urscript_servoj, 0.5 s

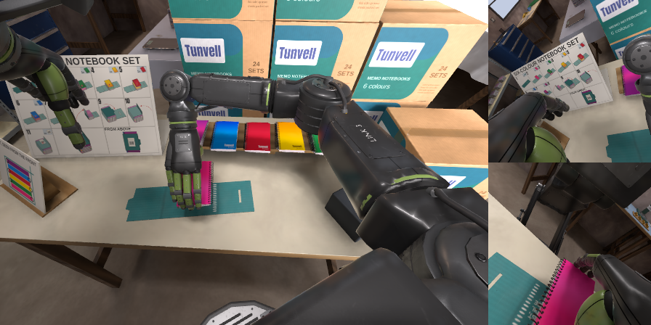R joints 85 22 -87 76 122 -98 -103, 428 -69 888, -1 2 -100, -93 36 2, 96, tips 16 -23 117, 21 118 118, 5 118 120, -12 116 116, -28 108 100. L joints 113 32 -79 109 80 -97 75, 461 82 1110, 0 0 -100, -100 0 0, 96, tips 15 12 123, 21 -106 124, 4 -106 125, -13 -107 122, -28 -104 102. Torso joints 355. Base. Camera 94 -34 1321, 59 -29 -75, -44 -90 0
servoj([1.4807, 0.3845, -1.5239, 1.3195, 2.1321, -1.7174, -1.8006]) # right
rq_move(0) # right
set_thumb([0.016, -0.023, 0.117]) # right
set_index([0.021, 0.118, 0.118]) # right
set_middle([0.005, 0.118, 0.120]) # right
set_ring([-0.012, 0.116, 0.116]) # right
set_little([-0.028, 0.108, 0.100]) # right
servoj([1.9678, 0.5641, -1.3804, 1.8978, 1.3891, -1.6892, 1.3027]) # left
rq_move(0) # left
set_thumb([0.015, 0.012, 0.123]) # left
set_index([0.021, -0.106, 0.124]) # left
set_middle([0.004, -0.106, 0.125]) # left
set_ring([-0.013, -0.107, 0.122]) # left
set_little([-0.028, -0.104, 0.102]) # left
set_torso([0.355])
set_base([0.000, 0.000, 0.0000])

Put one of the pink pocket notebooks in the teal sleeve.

servoj([1.4801, 0.3880, -1.5233, 1.3205, 2.1315, -1.7185, -1.8014]) # right
set_thumb([0.014, -0.019, 0.118]) # right
set_index([0.020, 0.105, 0.123]) # right
set_middle([0.005, 0.109, 0.122]) # right
set_ring([-0.012, 0.112, 0.118]) # right
set_base([0.000, 0.000, 0.0001])
